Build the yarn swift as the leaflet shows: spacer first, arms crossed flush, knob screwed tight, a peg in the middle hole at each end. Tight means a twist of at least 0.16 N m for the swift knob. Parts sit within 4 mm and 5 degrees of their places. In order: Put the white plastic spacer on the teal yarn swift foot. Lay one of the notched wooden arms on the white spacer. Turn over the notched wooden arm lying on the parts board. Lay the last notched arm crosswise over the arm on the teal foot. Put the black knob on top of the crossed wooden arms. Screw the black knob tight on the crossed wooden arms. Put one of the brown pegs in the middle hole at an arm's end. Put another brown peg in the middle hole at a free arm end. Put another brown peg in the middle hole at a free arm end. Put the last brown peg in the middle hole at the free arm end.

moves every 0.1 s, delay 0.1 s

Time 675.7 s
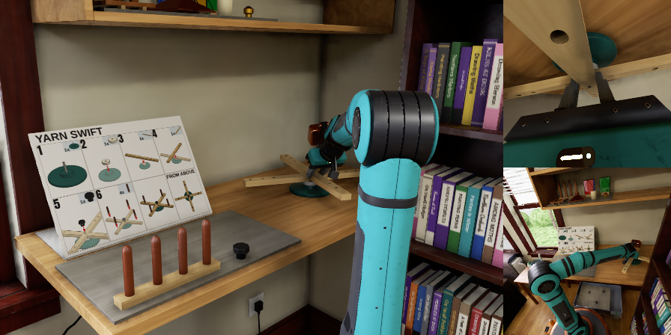C516 R556610596478574564405500467032

R500498498500500500500
hold
R500500498
R500502499
R500504499
R500505499
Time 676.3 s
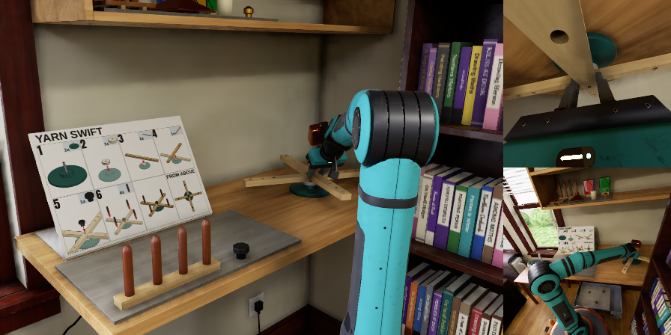C516 R556610596478574564405500467032

R500507499
R500498499499500500500
R500498499
hold
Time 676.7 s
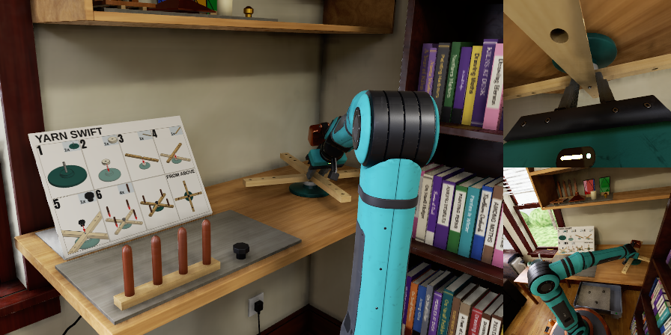C516 R556611596478573565405500468032

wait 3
R500498499500500500500
R500498499499500499500
R500498499498500499500
hold
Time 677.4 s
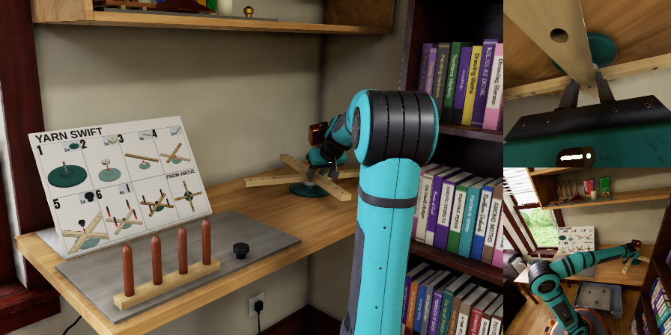C516 R556610596478574563405500467032

R500498499
hold
R500498499
R500500499
R500502499
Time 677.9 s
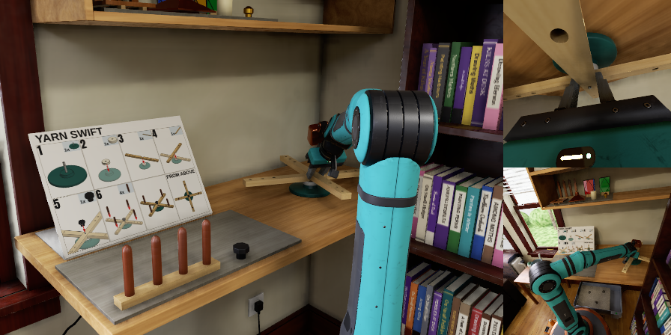C516 R556610596479575562405500467032

R500503499
R500504498
R500504498
R500504498
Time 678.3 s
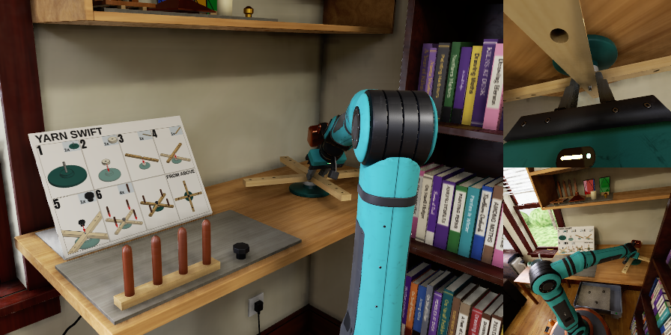C516 R556612596479575562405500467032

hold
hold
hold
R500500499500499500521
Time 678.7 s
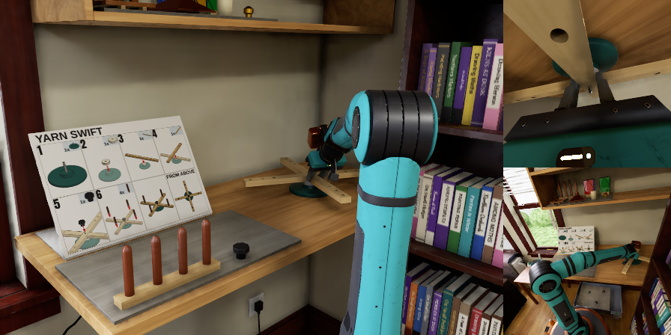C516 R556613596478575563405500467032

hold
hold
hold
hold
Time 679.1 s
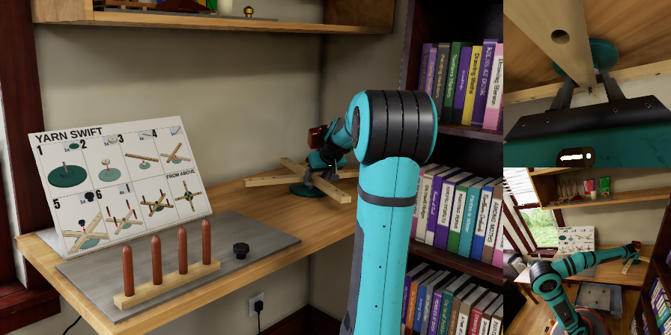C516 R556613596478575562406500467053

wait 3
R499498498
hold
hold
R500498499
hold
hold
R500488498500500500504
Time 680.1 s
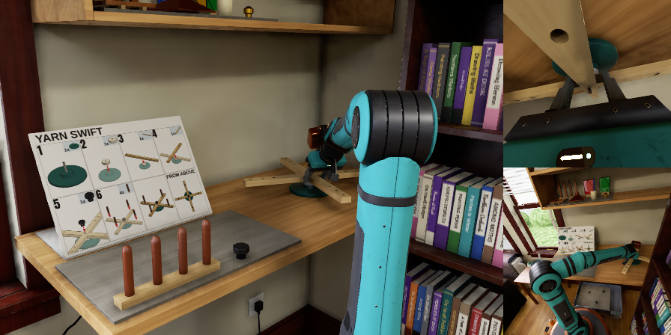C516 R556613596478575562406500467053

R499478496
R493467485499499499500
R486464471497498497500
R475469451495495496500
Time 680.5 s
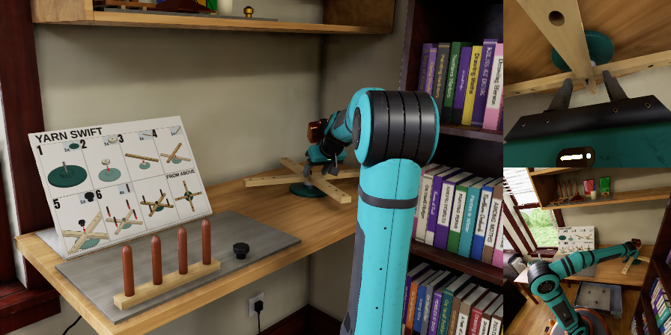C516 R555607594478576562406500466057

R468477436493493494500
R463485426491491494500
R461491422489490493500
R460494420488489492500
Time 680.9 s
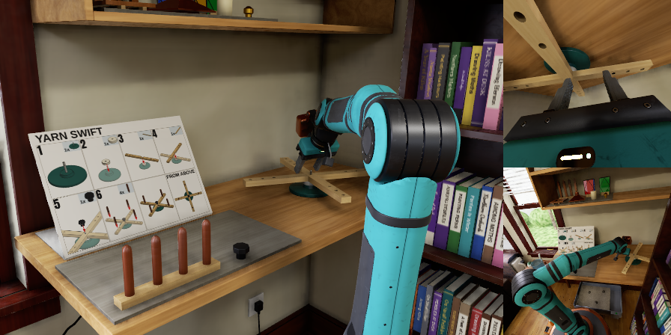C516 R545600575479581554409503459057

R460496419487488491500
R461498419486486490500
R461498419485486490500
R462500420485485490500
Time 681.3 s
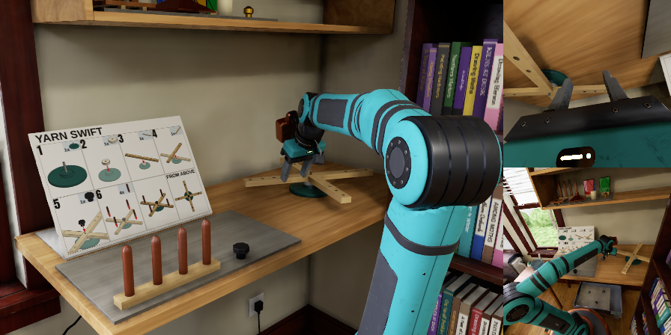C516 R533599550481589541415506447057

R462501420484486490500
R462502420485486491500
R462502420485486491500
R462504419486486491500
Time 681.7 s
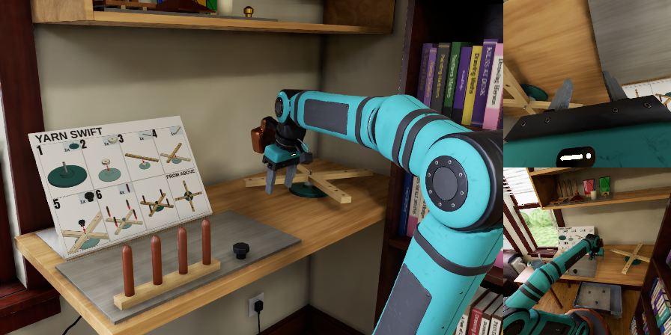C516 R521599525487596524425507434057

R462505419486487492500
R462507420487489492500
R463508423488490493500
R465512428490491494500
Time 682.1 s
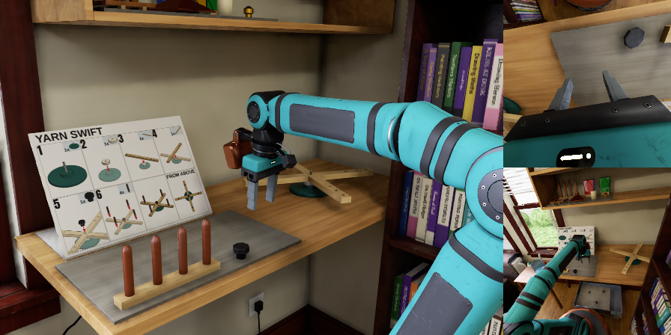C516 R510601499495599510435504424057

R469516435491492495500
R477522451493495497500
R486524469
R493520485
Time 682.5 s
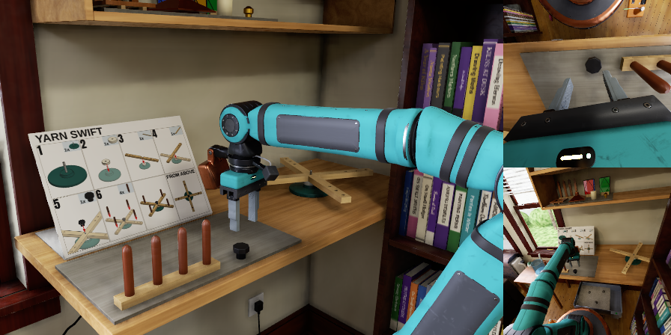C516 R501606480501600502442502419057

R497512494
hold
hold
hold
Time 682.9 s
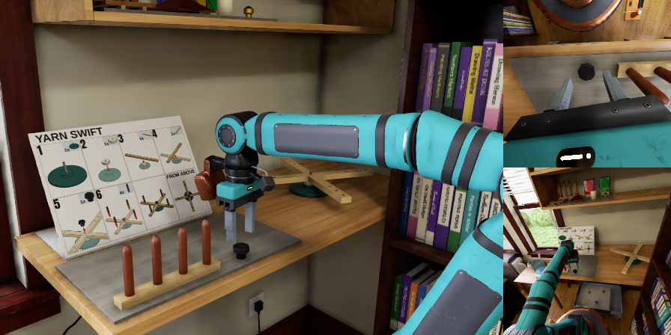C516 R500610478501600500442500419057

hold
hold
hold
R501500500
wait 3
R501509500500499500500
R501519500501499501500
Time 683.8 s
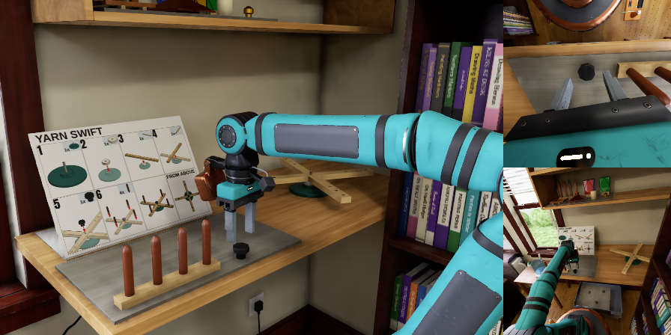C516 R500611478501600500442500419057

R501526500
R501526499
R501518499500500500500
hold
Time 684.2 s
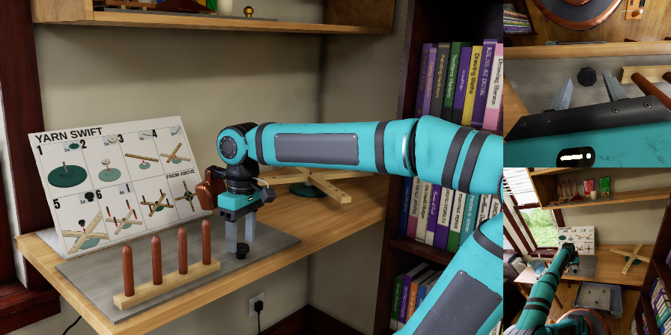C516 R500617478500600500442500418057

hold
hold
hold
R500499499500500500460
R500499499500500500460
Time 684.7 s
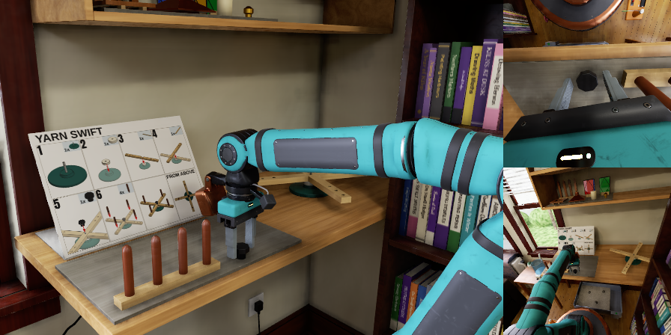C516 R500620478500600500442500418057

R500499500500500500460
R500500500500500500463
hold
hold
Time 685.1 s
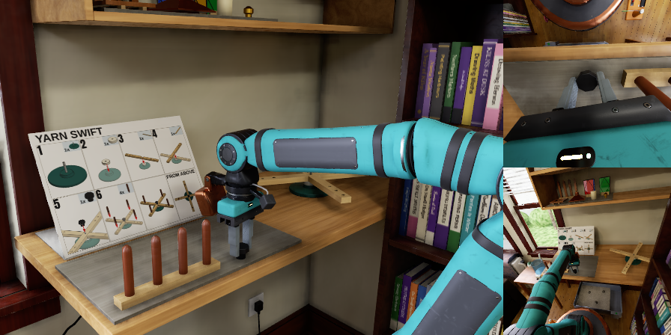C516 R500620478500600500442500418036

R501494500
R501485500
R504472506500498500500
R509460516500494500500
R515453532500488500500
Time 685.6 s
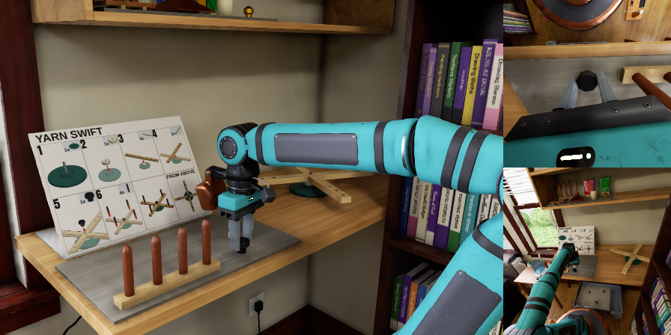C516 R500615479500600500443500418036

R522452547500482500500
R527456559500477500500
R531461567501473499500
R534467572501470499500
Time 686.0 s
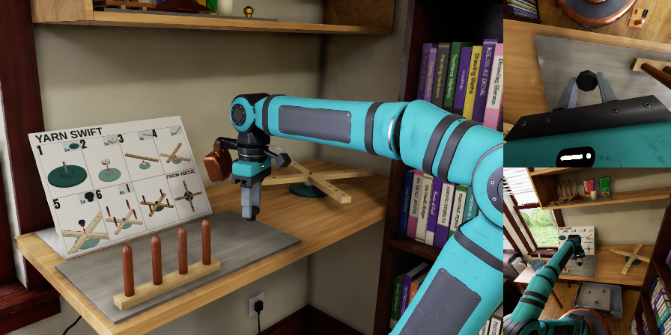C516 R506601493499600499460499408036

R536473575501467499500
R536478577501464499500
R536483578501461499500
R537488577501460499500
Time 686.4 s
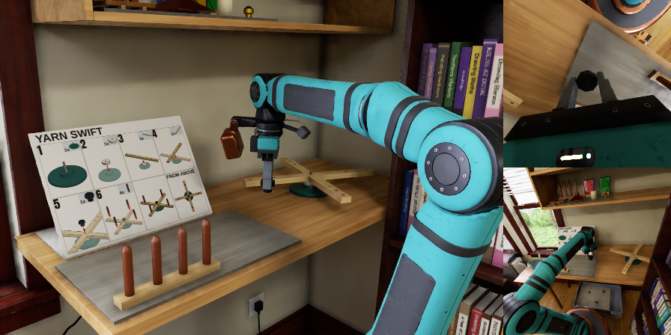C516 R517592517499600500495500400036

R537493577501459499500
R537496576501458499500
R536499577501458499500
R536501577501459499500
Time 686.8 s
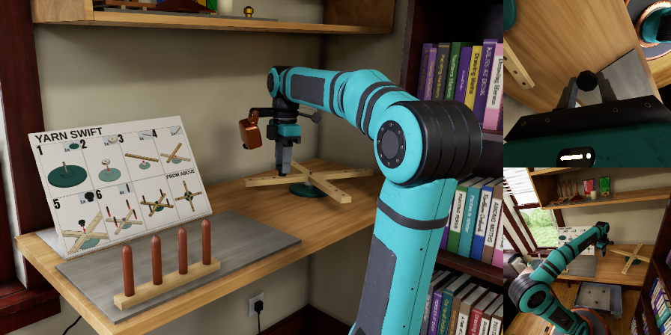C516 R527589541499600500539500408036

R537502578501460499500
R537504578501462499500
R537505579501464499500
R537507579500467499500
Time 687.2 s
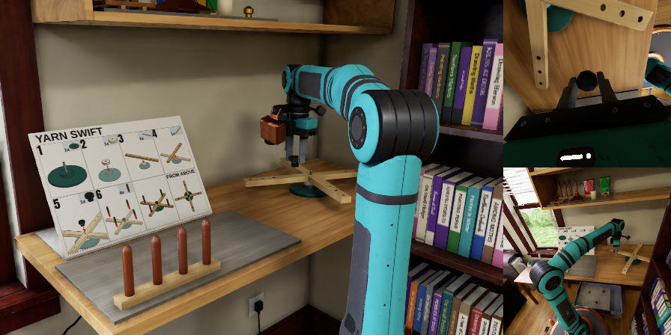C516 R538590566499600500574501433036

R536508578500470499500
R534512574501473499500
R531517567501477499500
R525523552501483499500
